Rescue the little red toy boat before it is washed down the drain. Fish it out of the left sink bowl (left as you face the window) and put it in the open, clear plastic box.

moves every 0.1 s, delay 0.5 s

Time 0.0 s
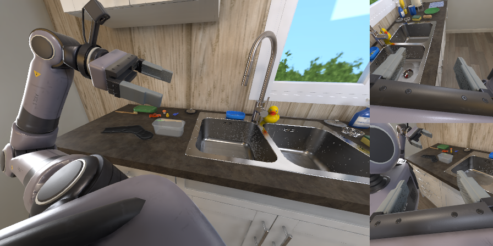C526 R562503237440518578579499561094e603557163 L491513319595533498488531406094e399555313

hold
L501500501
L503501506499499501500
L508503514498498502500e505495510
L514505522498497504500e509493518
L520509530497496506500e513491524
L526514537496495508500e517486527
L533520544496493510500e521487531
L540527548496492512500e526484533
L545535549497491514500e532484534
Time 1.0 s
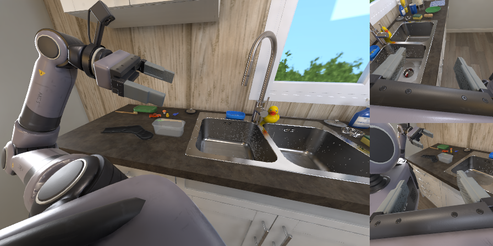C526 R562503237440518578579499561094e603557163 L494514324593536500489528405094e401553317

L548542547499490516500e537484535
L549548545502489518500e542486534
L548552541504490518500
L546554536507490518500
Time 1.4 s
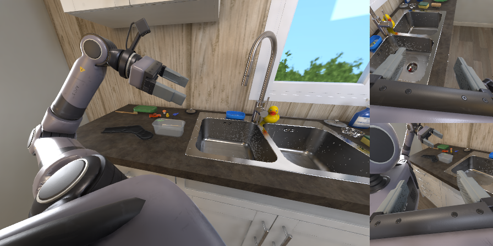C526 R562503237440518578579499561094e603557163 L507522342587548505494522403094e410547329

L543554530509491517500e547494521
L537550524511493516500e543494516
L531544520512495514500e540494512
L527538516512496512500
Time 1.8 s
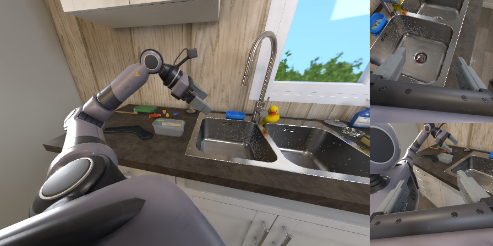C526 R562503237440518578579499561094e603557163 L527541360572568517501522403094e427541343

L523531511511497509500
L517524507509498507500
L511516505506499505500
L506508503504500503500
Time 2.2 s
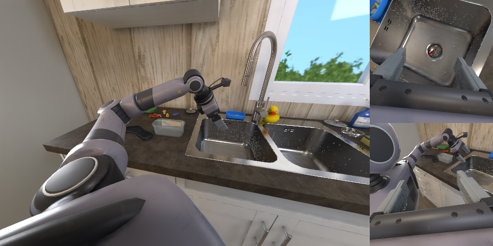C526 R562503237440518578579499561094e603557163 L544563371552579533504537407094e446539351

hold
hold
hold
L502510502498503503460
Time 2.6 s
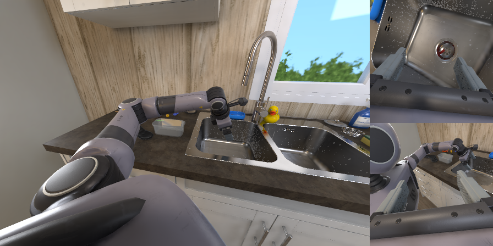C526 R562503237440518578579499561094e603557163 L551573374543579544502548412094e457539353

L505521505497507507460
L508530507495511511460
L509534507495512512500
L509535507495513512460e521502500
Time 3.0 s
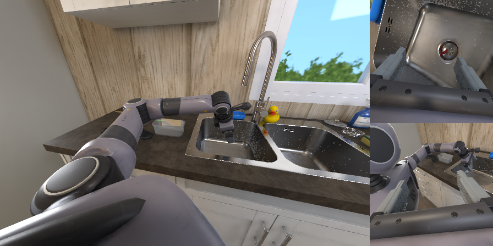C526 R562503237440518578579499561094e603557163 L552574374541579546501550413094e458539353

L508535507495513513466
L508533508495512513500
L507535507494512513500
L505535506495513512500
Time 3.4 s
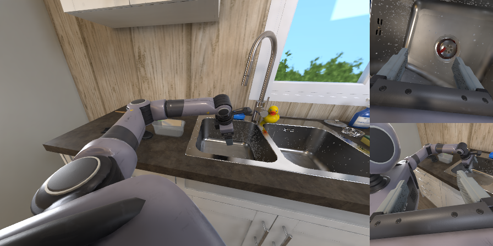C526 R562503237440518578579499561094e603557163 L554583377536585537485545412056e464541353

L503533504495512511500
L502531503496511511500
L501528503496510510500
L500525502496509509500
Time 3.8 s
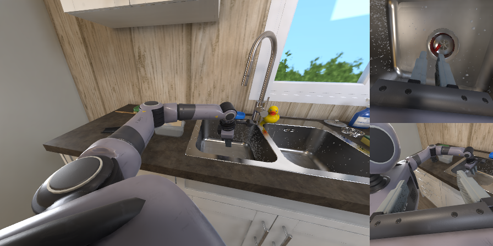C526 R562503237440518578579499561094e603557163 L558599380525594525462533414020e475543353

L499522502497508508500
L499520501497507507500
L499517501498506506500
L500510500
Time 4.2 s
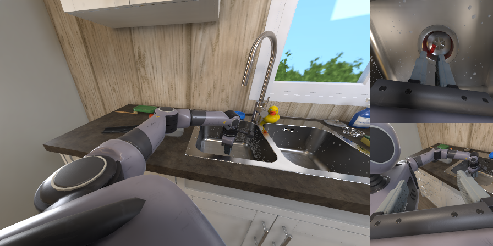C526 R562503237440518578579499561094e603557163 L559614382511598514441518421020e487548350

L500503500500501501500
hold
hold
L499508504
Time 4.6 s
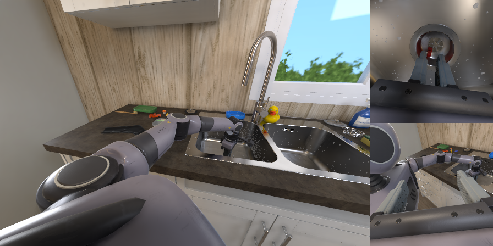C526 R562503237440518578579499561094e603557163 L559622383502600509433508426020e495552346

L498515507
L498519506
L500518503
L500517502
L501514501
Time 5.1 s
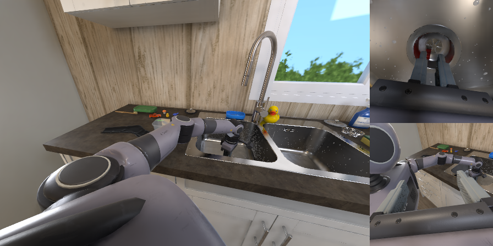C526 R562503237440518578579499561094e603557163 L559624383500600509431507428020e496553346

L500511501
L500509501
hold
hold
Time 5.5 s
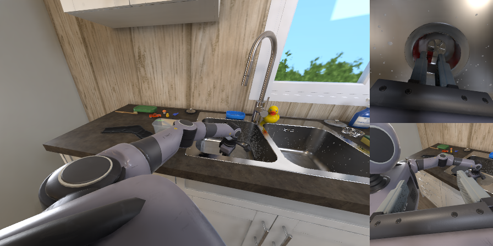C526 R562503237440518578579499561094e603557163 L558632385500600509431507428020e499558343

L500500500
hold
L500500500500500501480
hold
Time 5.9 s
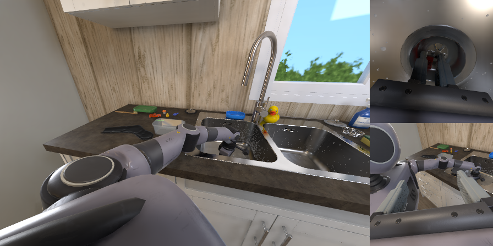C526 R562503237440518578579499561094e603557163 L558636386500600509431507428020e501560342

hold
hold
hold
hold
L500499500
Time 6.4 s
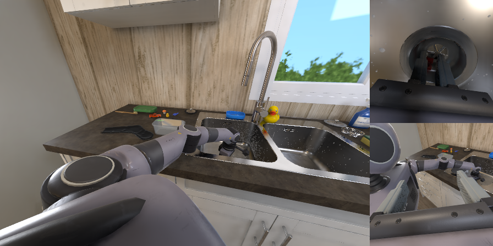C526 R562503237440518578579499561094e603557163 L558636386500600509431506428020e502560341

L500491499
L500482499
L500475498
L500472497
L499472498
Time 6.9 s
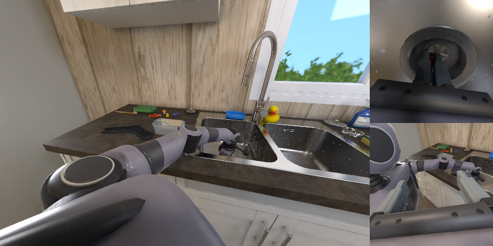C526 R562503237440518578579499561094e603557163 L558636386500600509431506428011e502560341

L499476498500500500500
L500486499
hold
hold
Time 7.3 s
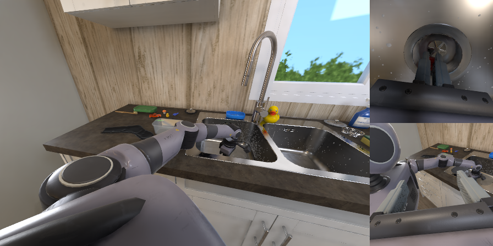C526 R562503237440518578579499561094e603557163 L558626385500600509431507428011e498555345

hold
L498485499504502497500
L496468498508504494500
L493454497510505491500
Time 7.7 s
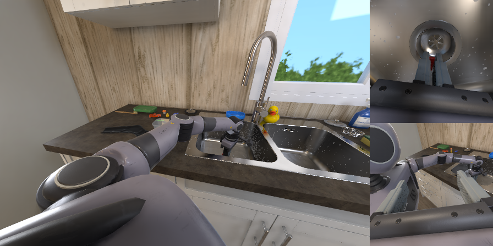C526 R562503237440518578579499561094e603557163 L558620384500600509431507428011e496551346

L492450496511505491500
L492448497512505491500
L492446496512506490500
L490446496512506491500
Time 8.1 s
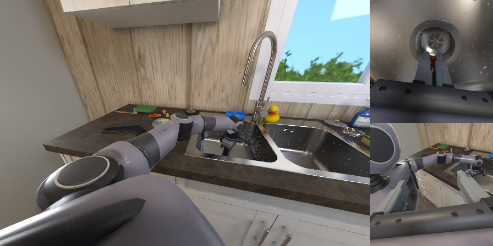C526 R562503237440518578579499561094e603557162 L557616384503599513430511430011e489548349

L486448497512506492500
L479450499511507495500e467489499
L472454501511508498500e465491497
L464461504510508502500e464493495
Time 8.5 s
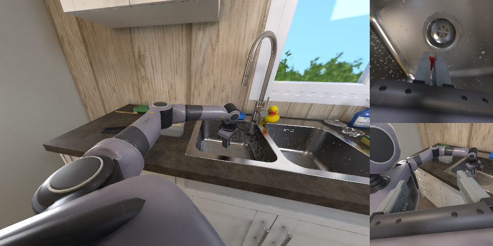C526 R562503237440518578579499561094e603557163 L554594382518594529428533439011e472540353

L457469506509508505500e465499494
L452475508507507508500
L449481509506507510500
L447486509505507512500
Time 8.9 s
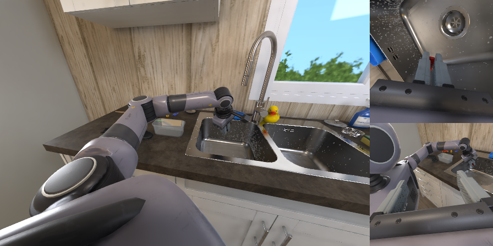C526 R562503237440518578579499561094e603557163 L545570381532584543426551456011e457536353

L445491509503508513500
L445497508499508514500
L446502506496508514500
L450506504494508513500
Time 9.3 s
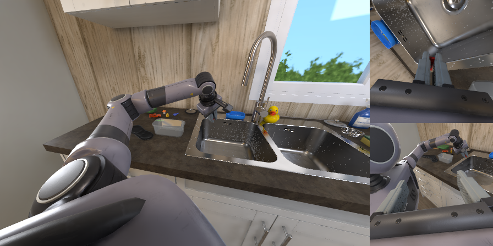C526 R562503237440518578579499561094e603557163 L526558385529581550417548471011e442537350

L456508502493507512500
L462509501493506510500
L468510501493505509500
L472509500494504508500
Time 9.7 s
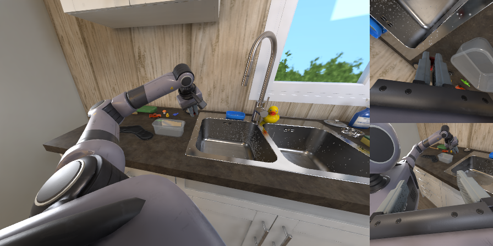C526 R562503237440518578579499561094e603557163 L506556388521585549408534481011e430541345

L477507500495504507500
L487504500497502504500
L496501500
L500500500
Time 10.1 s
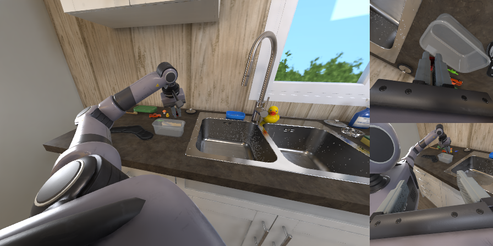C526 R562503237440518578579499561094e603557163 L486560389510592538402516489011e424544341

hold
L500502500499500500500
L501513501495500500500
L501525501490500500500
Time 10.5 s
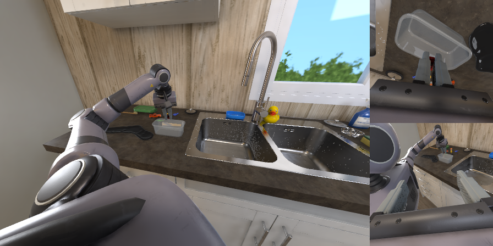C526 R562503237440518578579499561094e603557163 L480562389505594534401509491011e422545340

L501531501488501499500
L501529500488501499500
L501525500490500499500
L501521501492500500500
